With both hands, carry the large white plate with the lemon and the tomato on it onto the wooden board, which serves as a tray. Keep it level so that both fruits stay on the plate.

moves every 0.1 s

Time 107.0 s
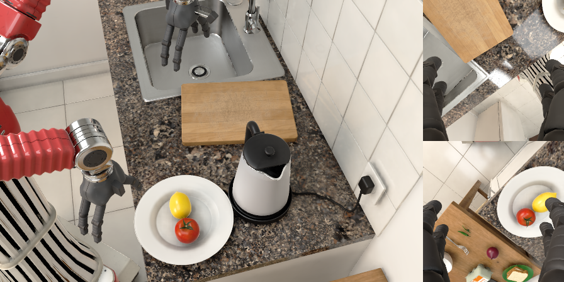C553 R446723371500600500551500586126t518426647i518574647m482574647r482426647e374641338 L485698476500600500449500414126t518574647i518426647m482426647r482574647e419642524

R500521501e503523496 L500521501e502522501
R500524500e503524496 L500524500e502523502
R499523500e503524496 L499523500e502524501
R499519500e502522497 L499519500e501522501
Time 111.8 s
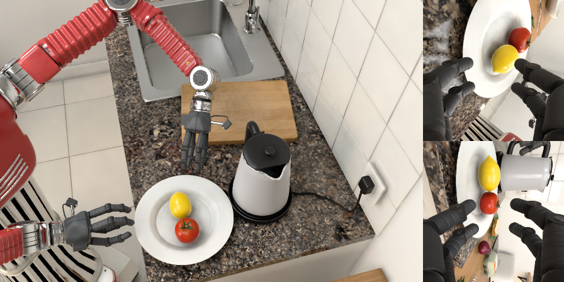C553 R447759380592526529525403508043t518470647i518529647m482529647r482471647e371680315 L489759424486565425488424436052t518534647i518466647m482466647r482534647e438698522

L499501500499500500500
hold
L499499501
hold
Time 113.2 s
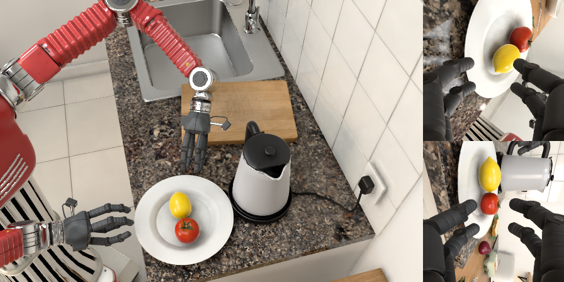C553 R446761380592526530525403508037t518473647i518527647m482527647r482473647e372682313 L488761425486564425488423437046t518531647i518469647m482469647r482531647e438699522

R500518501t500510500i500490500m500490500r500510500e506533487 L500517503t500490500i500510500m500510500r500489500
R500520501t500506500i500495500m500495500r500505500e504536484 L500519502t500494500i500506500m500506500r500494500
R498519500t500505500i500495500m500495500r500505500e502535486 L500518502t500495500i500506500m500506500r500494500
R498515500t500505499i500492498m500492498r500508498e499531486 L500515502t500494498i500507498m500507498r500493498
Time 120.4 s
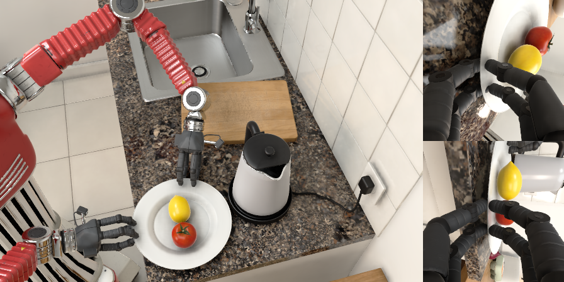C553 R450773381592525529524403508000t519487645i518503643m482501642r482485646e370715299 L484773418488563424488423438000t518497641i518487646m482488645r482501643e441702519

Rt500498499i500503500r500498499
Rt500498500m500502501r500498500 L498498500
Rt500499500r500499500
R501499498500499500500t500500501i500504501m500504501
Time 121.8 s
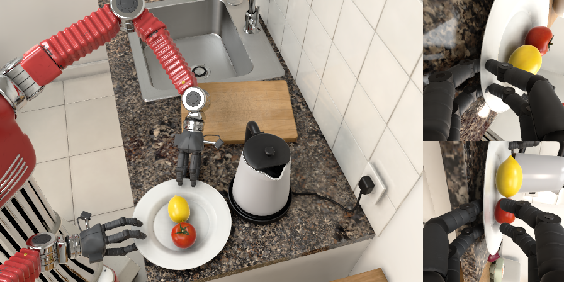C553 R453773379591526532524403509016t519484646i518516646m482516646r482483647e369713298 L484773418488563424489423438000t518497641i518487646m482488645r482501643e441702519

Rt500499500m500496500r500501500
Ri500496501m500496501
Ri500496500m500496500
Ri500495500m500495500
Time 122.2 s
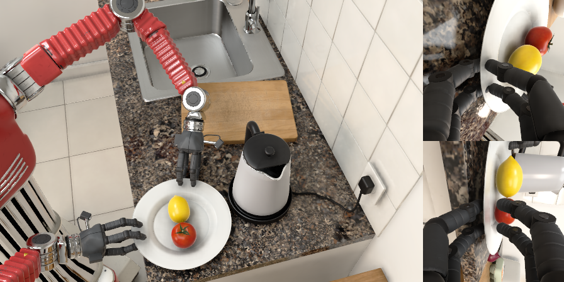C553 R453773379591526532524403509012t519483647i518511647m482511647r482483647e369713298 L484773418488563424489423438000t518497641i518487646m482488645r482501643e441702519

Ri500495500m500494500
Ri500495500m500495500
Rt500502500i500498499m500497499r500505499
Rt500513495i500484491m500484491r500520492
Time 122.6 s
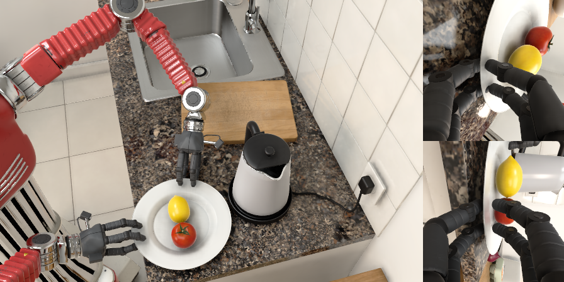C553 R453773379591526532524403509007t519483647i518506646m482505647r482483647e369713298 L484773418488563424489423438000t518497641i518487646m482488645r482501643e441702519

Rt500523489i500472481m500472480r500533482
Rt500525486i500469477m500469476r500537476 Lm500535474r500470478
R499496500498500497500t500522488i500473481m500473480r500535478 L499497501499501497500
R499495501496500494500 L499496501497501494500
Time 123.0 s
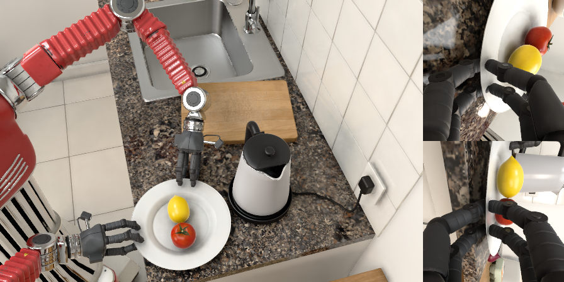C553 R453773379591525532523403510000t519489644i518500642m482499642r482488645e369714298 L484772418488563423488422438000t518497641i518487646m482488645r482502643e441702520

R499492501495500493500 L499494501496501492500
R499488500495500494500i500473481 L498490501497501493500
R499484500497500496500m500474481e500490501 L498486501498501495500
R499481500e499486501 L499483500500501496500
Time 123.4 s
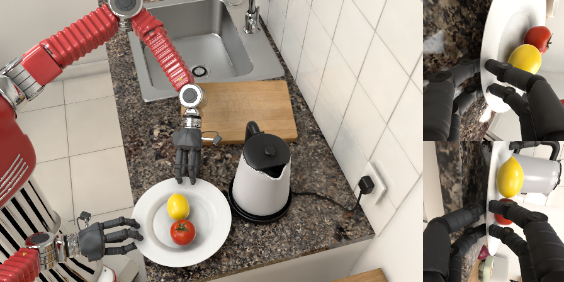C553 R453770379593520531516402515000t519489644i518500643m482499642r482487645e369713298 L484769418492559420482420443000t518497641i518487646m482488645r482502643e439704523

R499481501499500499500e498486500 L499483501
R499481501e497488499 L499483501
R499483501e498489500 L499486501
R499487500e499491501 L499489500
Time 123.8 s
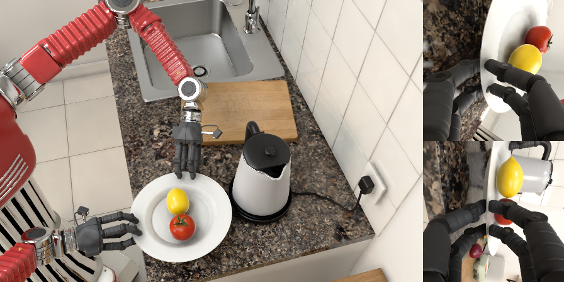C553 R453763379593520531516403515000t519489644i518500643m482499642r482488645e368707298 L484763418492559420482420443000t518497641i518487646m482489645r482502643e438702524

R499492500 L499493500
R499494500
hold
hold
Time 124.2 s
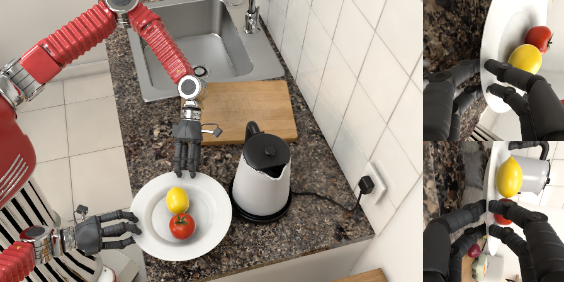C553 R453762379593520531516403515000t519489644i518500643m482499642r482487645e367706298 L484761418492559420482420443000t518497641i518487646m482489645r482502643e437702524

R498497502 L497497503501500497500
R496497504500499499500 L494497505502499498500
R494496508500498500500 L491497510
R493496510501497501500 L489497513502498499500
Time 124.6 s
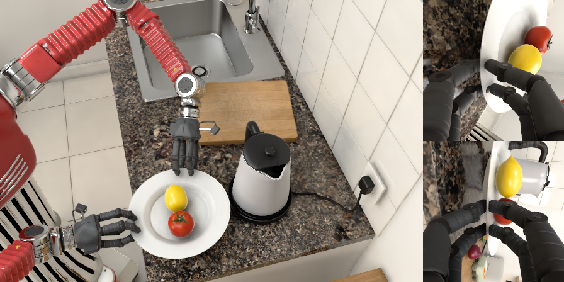C553 R452762380592520532516403515000t519489644i518500643m482499642r482487645e368706298 L482761420493560420483420442000t518497641i518487646m482489645r482502643e435702527

R493496513501497501500 L489496516503497499500
R493496513501497501500e504497504 L488496517503497499500e490502509
R494496512501497500500e503496505 L490497515502498499500e487512515
R495496511501498500500e503498504 L492497513502498499500e491512510
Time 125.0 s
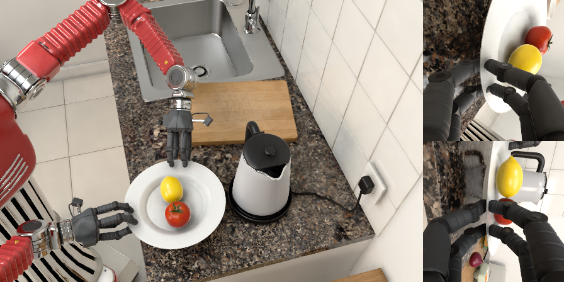C553 R450761386590521537518402514000t519489644i518500643m482499642r482487645e369705299 L478760426496561421487421440000t518497642i518487646m482489645r482502643e429706535

R496497510500498501500 L493498512502499499500e490516511
R496496509500498500500 L493496511502499499500
R496496509500498499500i500473480m500475482r500536478 L493498513502499499500
R497496509500498499500 L494497512501499498500
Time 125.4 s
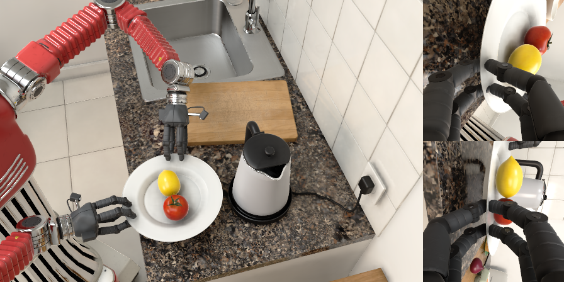C553 R448761390589522540518403513000t519489644i518500643m482499643r482487645e370705301 L475760432497562422490422439000t518497642i518487646m482489645r482502643e424715540

R498497509499498499500 L493498511501499498500
R498497509499498499500 L494498511501499498500e488554503
R498496510499498499500 L495497511501499498500
R498496511499498499500 L494497513502498498500
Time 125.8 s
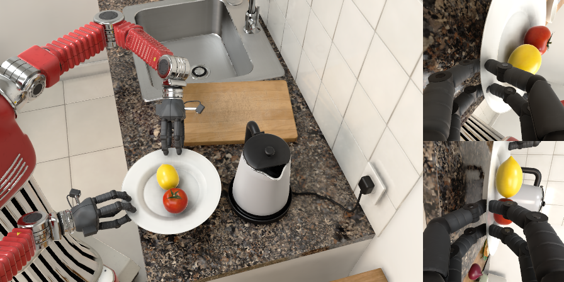C553 R448760394588522543518403514000t519489644i518500643m482499643r482487645e372705302 L474760436499562421492421439000t518497642i518487646m482489645r482502643e419737542

R499496514500497499500 L493498517502498498500
R499496518500496499500 L493497521501497498500
R500496522499495499500 L493497526501496498500
R502496527499494499500e514496516 L492497532501495498500i500538470m500535474r500470479
